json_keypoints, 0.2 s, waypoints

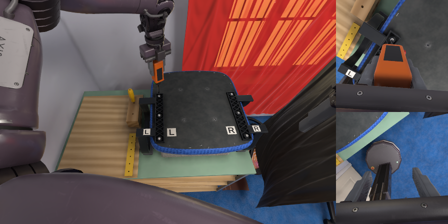R 321 -219 607, 1 0 -100, -17 -99 -1, 69. L 602 215 416, 0 0 -100, 75 -66 0, 42. Base. Head 17 55. Camera 122 20 846, 55 17 -82, 29 -96 0
{"right": {"points": [320.3, -219.7, 727.2, 328.4, -175.0, 607.4, 313.5, -263.3, 606.9]}, "left": {"points": [603.0, 215.5, 536.4, 625.7, 194.9, 416.4, 579.2, 235.5, 416.5]}, "base": [0.0, 0.0, 0.000], "head": [0.296, 0.960]}

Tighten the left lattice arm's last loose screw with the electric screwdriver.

{"right": {"points": [321.9, -218.4, 727.2, 329.1, -174.4, 607.2, 314.4, -262.7, 607.3]}, "left": {"points": [603.0, 216.0, 529.3, 622.2, 198.1, 409.3, 583.0, 232.3, 409.3]}, "base": [0.0, -0.3, 0.000], "head": [0.292, 0.955]}
